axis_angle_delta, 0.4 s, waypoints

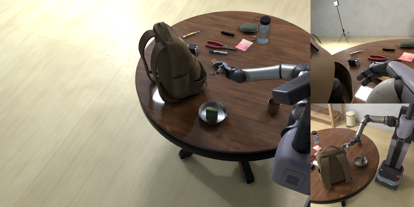R 563 -506 932, 84 12 -53, 14 -99 0, 44, tips 13 11 104, 20 68 105, 5 68 105, -9 34 55. Camera 96 790 2268, 37 -55 -75, -89 -45 -11

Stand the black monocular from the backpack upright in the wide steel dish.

position: 3.0 -2.1 -1.3; rotation: 0.07 -1.00 -0.02 1.6; thumb: 0.0 0.0 0.0; index: 0.0 0.0 0.0; middle: 0.0 0.0 0.0; ring: 0.0 0.0 0.0
